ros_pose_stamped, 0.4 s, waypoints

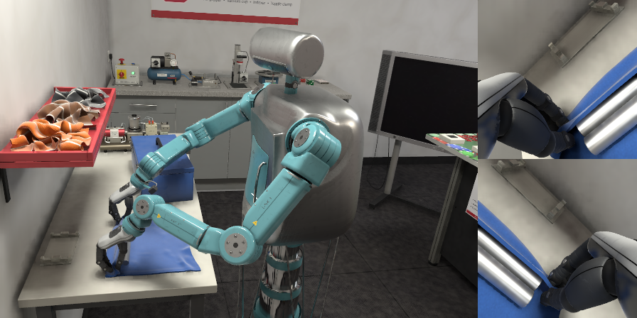R 543 -154 20, 0 0 -100, 100 0 0, 1, tips 15 37 126, 21 54 127, 4 54 126. L 553 105 20, 0 0 -100, -100 1 0, 5, tips 16 -36 125, 21 -57 126, 4 -54 126. Base. Camera 441 1133 768, -21 -91 -37, -98 20 6
right_pose: {position: {x: 0.5427, y: -0.1543, z: 0.0203}, orientation: {x: -0.708, y: -0.706, z: -0.001, w: 0.002}}
right_gripper: {position: 0.0013}
right_thumb: {thumb_x: 0.0155, thumb_y: 0.0375, thumb_z: 0.1257}
right_index: {index_x: 0.0215, index_y: 0.0536, index_z: 0.1266}
right_middle: {middle_x: 0.0043, middle_y: 0.0539, middle_z: 0.1259}
left_pose: {position: {x: 0.5526, y: 0.1046, z: 0.0205}, orientation: {x: -0.703, y: 0.711, z: 0.002, w: 0.001}}
left_gripper: {position: 0.0048}
left_thumb: {thumb_x: 0.0156, thumb_y: -0.0358, thumb_z: 0.1251}
left_index: {index_x: 0.0207, index_y: -0.0572, index_z: 0.1256}
left_middle: {middle_x: 0.0039, middle_y: -0.0541, middle_z: 0.1258}
base: {forward: 0.0000, left: 0.0000, turn_left: 0.000}

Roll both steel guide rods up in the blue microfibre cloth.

right_pose: {position: {x: 0.5423, y: -0.1542, z: 0.0188}, orientation: {x: -0.708, y: -0.706, z: -0.001, w: 0.003}}
right_gripper: {position: 0.0000}
right_thumb: {thumb_x: 0.0156, thumb_y: 0.0474, thumb_z: 0.1232}
right_index: {index_x: 0.0211, index_y: 0.0463, index_z: 0.1245}
right_middle: {middle_x: 0.0042, middle_y: 0.0494, middle_z: 0.1249}
left_pose: {position: {x: 0.5527, y: 0.1045, z: 0.0188}, orientation: {x: -0.702, y: 0.712, z: 0.002, w: 0.000}}
left_gripper: {position: 0.0000}
left_thumb: {thumb_x: 0.0152, thumb_y: -0.0387, thumb_z: 0.1246}
left_index: {index_x: 0.0208, index_y: -0.0482, index_z: 0.1254}
left_middle: {middle_x: 0.0038, middle_y: -0.0501, middle_z: 0.1254}
base: {forward: -0.0002, left: 0.0000, turn_left: 0.000}
